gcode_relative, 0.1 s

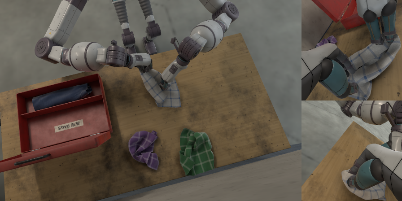R 628 -103 887, 0 0 -100, 9 100 0, 0, tips 20 52 153, 29 65 155, 5 61 155. L 736 13 866, -1 3 -100, -51 86 3, 28, tips 22 -34 153, 30 -82 155, 6 -82 154. Base. Camera 1165 -187 2020, -29 6 -96, 30 95 -4

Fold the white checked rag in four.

T2 G91 G1 X-2.1 Y-1.9 Z-6.9 A0.0 B0.0 C0.0 S28.0
